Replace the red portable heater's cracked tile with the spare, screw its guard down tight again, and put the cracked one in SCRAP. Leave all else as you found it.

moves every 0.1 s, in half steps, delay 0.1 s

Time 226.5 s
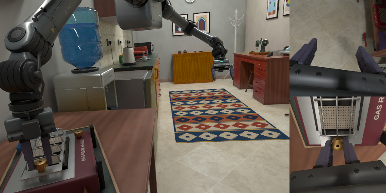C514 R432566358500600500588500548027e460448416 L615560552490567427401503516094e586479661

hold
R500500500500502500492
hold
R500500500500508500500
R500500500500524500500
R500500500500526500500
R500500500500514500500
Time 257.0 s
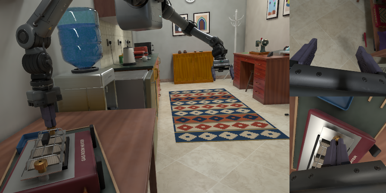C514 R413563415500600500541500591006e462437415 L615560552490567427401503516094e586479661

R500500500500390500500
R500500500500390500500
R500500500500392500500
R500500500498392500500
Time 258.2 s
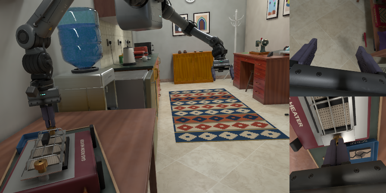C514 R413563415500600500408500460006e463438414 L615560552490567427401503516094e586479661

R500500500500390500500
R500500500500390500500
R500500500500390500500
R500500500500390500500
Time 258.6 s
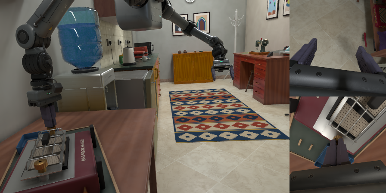C514 R413563415500600500468500405006e464438414 L615560552490567427401503516094e586479661

R500502500500398500500
R502510500500438500500
R500516500500486500500
R500514502500546500500
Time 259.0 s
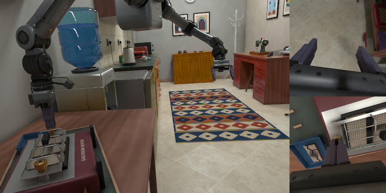C514 R413563415500600500526500403006e464439414 L614560552490567427401503516094e586479661

R500514502500596500500
R500514502500616500500
R500514502500620500500
R500514502500620500500
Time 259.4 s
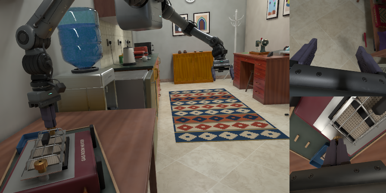C514 R413563415500600500449500414005e463439414 L614561552490567427401503516094e586479661

R500514502500620500500
R502514502500622500500
R502514502500622500500
R502514502500620500500
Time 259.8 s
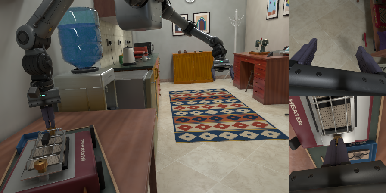C514 R413563414500600500401500486005e463438415 L614561552490567427401503516094e586479661

R502514502500620500500
R502514502500622500500
R502512502500622500500
R502512502500620500500
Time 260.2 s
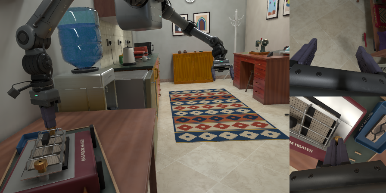C514 R413563415500600500428500569005e463438415 L614561552490567427401503516094e586479661

R502512502500620500500
R502512502500620500500
R502512502500620500500
R502512502500620500500
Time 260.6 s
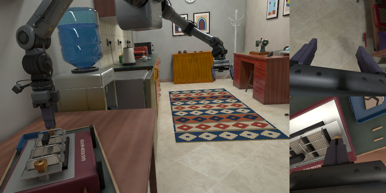C514 R413563415500600500497500600005e462438415 L614560552490567427401503516094e586479661

R502512502500622500500
R502512502500622500500
R504512501500612500500
R504512501500572500500
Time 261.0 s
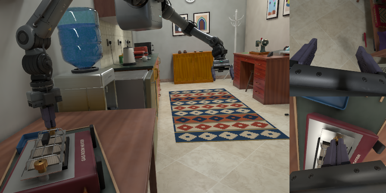C514 R413563415500600500582500558005e462437415 L614560552490567427401503516094e586479661

hold
hold
hold
R502502500500502500529
R502492500
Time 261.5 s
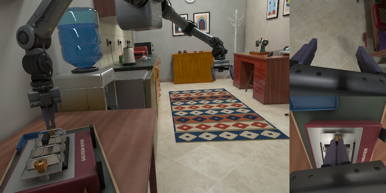C514 R413563415500600500587500549006e462437415 L614560552490567427401503516094e586479661

R500490500
hold
hold
R500500502
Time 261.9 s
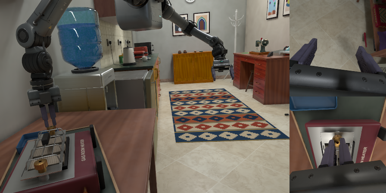C514 R413562414500600500588500548027e462436415 L614560552490567427401503516094e586479661

hold
hold
R500508498
R500518498
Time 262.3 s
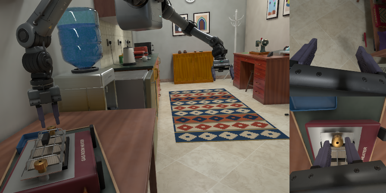C514 R413562415500600500588500548035e463436415 L615560552490567427401503516094e586479661

R500520500
R500516500
hold
R500502500
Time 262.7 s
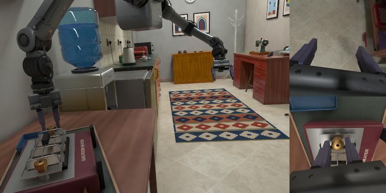C514 R413566414500600500588500548035e461439415 L615560552490567427401503516094e586479661

hold
hold
R500500500500500500493
hold
R500500500500500500493
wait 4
R500502500500500500493
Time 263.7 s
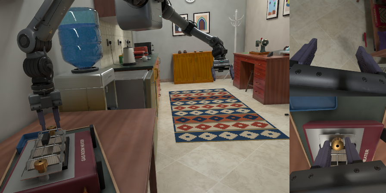C514 R413566414500600500588500548029e461438415 L615560552490567427401503516094e586479661

R500502500500500500493
hold
hold
hold
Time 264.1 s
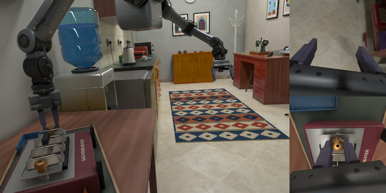C514 R413566414500600500588500548028e461439415 L615560552490567427401503516094e586479661

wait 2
R500502500500508500500
R500502500500524500500
R500500500500526500500
hold
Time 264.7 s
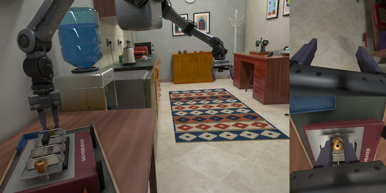C514 R413566414500600500592500540028e461439415 L615560552490567427401503516094e586479661

R500500500500502500492
hold
hold
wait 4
R500500500500512500500
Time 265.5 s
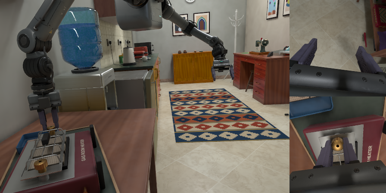C514 R413566414500600500594500534027e461438415 L615560552490567427401503516094e586479661

R500500500500524500500
R500500500500530500500
R500500500500530500500
R500500500500522500500
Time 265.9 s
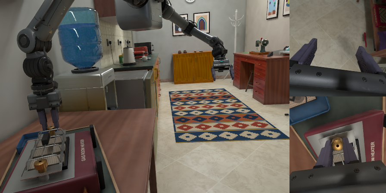C514 R413566414500600500598500520027e461438415 L615560552490567427401503516094e586479661

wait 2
R500500502500504500540
R500500502500504500540
R500500502500504500540
R500500502500504500540
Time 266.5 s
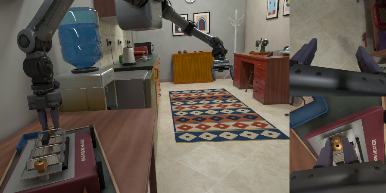C514 R413566414500600500599500515028e461438415 L615560552490567427401503516094e586479661

R500500500500504500535
hold
hold
hold
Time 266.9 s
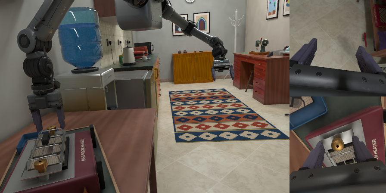C514 R413566415500600500599500513067e461438415 L615560552490567427401503516094e586479661

hold
R500496500
R500488500
R500478502498496500500
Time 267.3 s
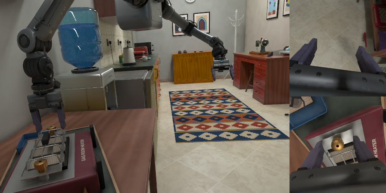C514 R413566415500600500599500513071e461438415 L615560552490567427401503516094e586479661

R502472508494492501500
R501470516488486502500
R503470524484482503500
R504472530482476504500
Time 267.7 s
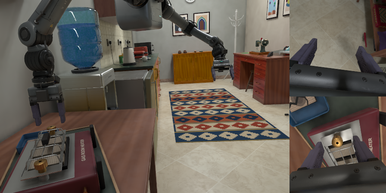C514 R413560416499600495598502519071e463434415 L615560552490567427401503516094e586479661

R505474532480474504500
R505474532479474506500
R503474532479474508500
R504476530481476508500
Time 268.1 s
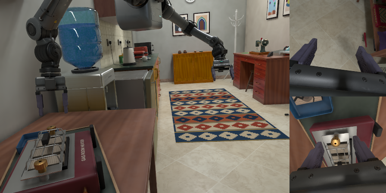C514 R414554423497598480593510536071e464433415 L615560552490567427401503516094e586479661

R504478528483478508500
R502484520487484507500
R500492512493490504500
R501496504
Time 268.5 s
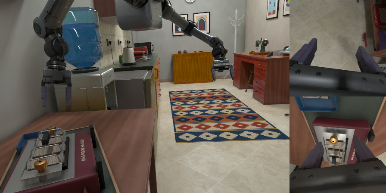C514 R415549429496594467585521549071e461437415 L615560552490567427401503516094e586479661

hold
hold
hold
hold
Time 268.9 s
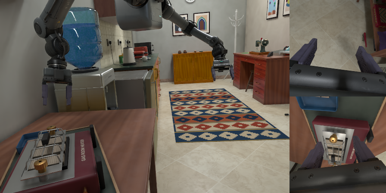C514 R415548429496594466584521550071e461437415 L615560552490567427401503516094e586479661

hold
hold
hold
hold
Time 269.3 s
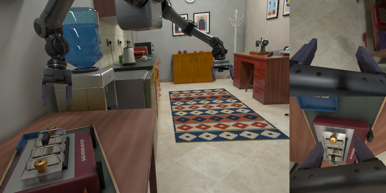C514 R415548429496594466584521550071e461437415 L615560552490567427401503516094e586479661

hold
hold
hold
hold
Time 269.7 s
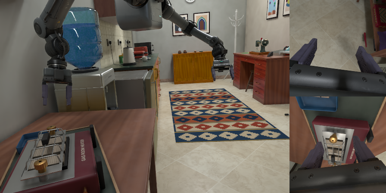C514 R415548429496594466584521550071e461437415 L615560552490567427401503516094e586479661

done
